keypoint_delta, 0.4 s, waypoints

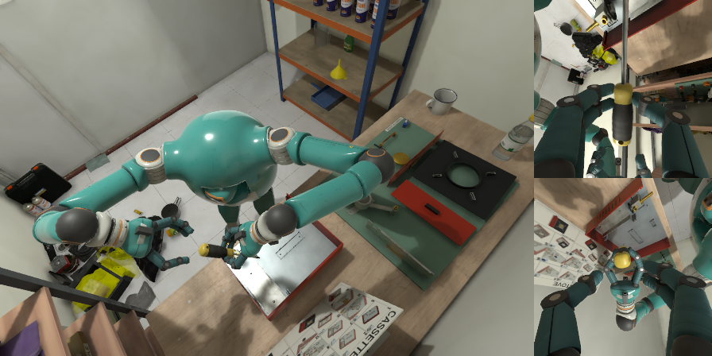R -294 641 236, 64 76 6, -10 0 100, 55, tips 0 -37 145, 12 36 146, -12 36 146. L -207 737 245, -70 71 -6, 9 1 -100, 19, tips 0 18 145, 12 -18 146, -12 -18 146. Base. Camera 972, -11 83 54, 99 13 0

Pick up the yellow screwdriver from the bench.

R551554502487511499484509507t500500500i500500500m500500500 L500500500499500515501500486t500471485i500525489m500522491 B500500500
